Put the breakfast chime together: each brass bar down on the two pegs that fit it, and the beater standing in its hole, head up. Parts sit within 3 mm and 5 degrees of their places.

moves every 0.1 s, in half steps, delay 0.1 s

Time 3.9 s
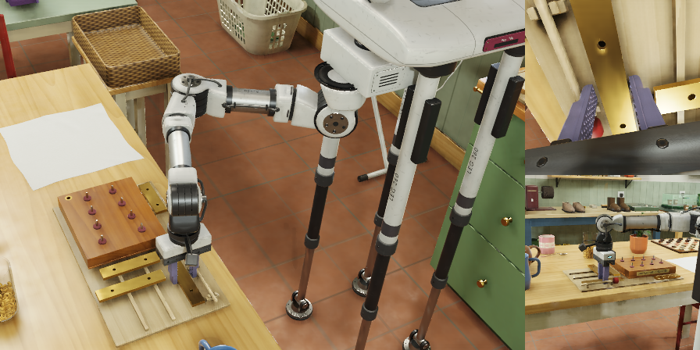C539 R471794515500600500412500452036e467732605

hold
hold
R500498500
R500482500
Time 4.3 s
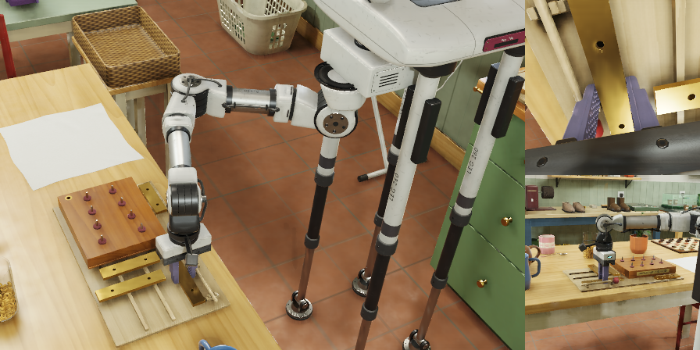C539 R471794515500600500412500452030e467732605

R500458500
R498430500
R496412502500504500500
R481424511500524500500e504470506
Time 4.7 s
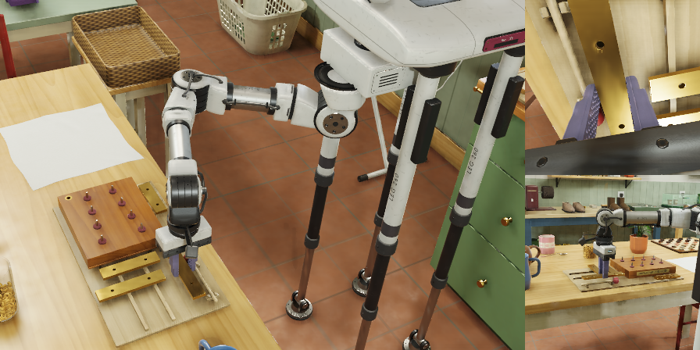C539 R471786515500600500412500452030e467728605

R465450522500544500500e503480518
R454476527500554500500
R452490529500558500500
R452498531500560500500
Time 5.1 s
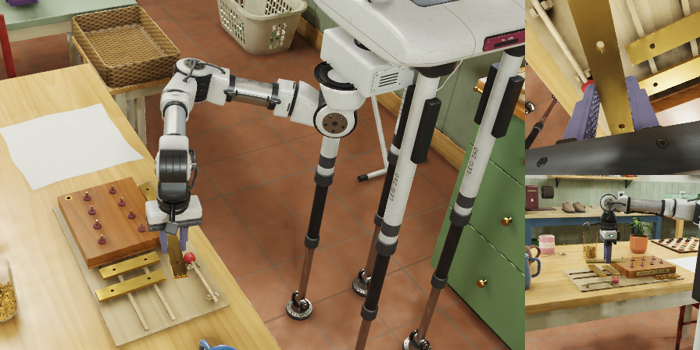C539 R465774519500600500403500477030e468722609

R450500531500560502500
R450498531500560502500
R450496529500560500500
R452498529500560500500
